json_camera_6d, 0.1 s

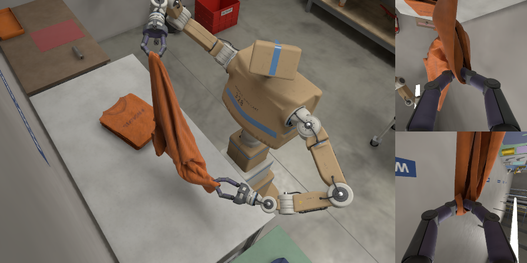R -160 -272 1126, -3 91 -41, 100 5 3, 0, tips 0 -7 147, 0 9 148. L 79 225 1355, -89 -31 33, -43 81 -40, 0, tips 0 4 145, 0 -7 148. Base. Camera 1558, 3 -58 -82
{"right": {"position": [-0.160, -0.272, 1.126], "rotation": [-0.047, 0.407, 0.912, 0.998, 0.047, 0.030], "gripper": 0.000, "thumb": [0.000, -0.007, 0.147], "index": [0.000, 0.009, 0.148]}, "left": {"position": [0.079, 0.225, 1.355], "rotation": [0.137, 0.501, 0.854, -0.430, 0.807, -0.404], "gripper": 0.000, "thumb": [0.000, 0.004, 0.145], "index": [0.000, -0.007, 0.148]}, "base": [0.000, 0.000, 0.000]}

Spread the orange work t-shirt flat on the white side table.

{"right": {"position": [-0.190, -0.286, 1.157], "rotation": [-0.061, 0.376, 0.925, 0.997, 0.064, 0.040], "gripper": 0.000, "thumb": [0.000, 0.028, 0.122], "index": [0.000, -0.039, 0.109]}, "left": {"position": [0.086, 0.231, 1.322], "rotation": [0.179, 0.446, 0.877, -0.408, 0.845, -0.346], "gripper": 0.000, "thumb": [0.000, -0.027, 0.123], "index": [0.000, 0.040, 0.108]}, "base": [0.000, 0.000, 0.000]}
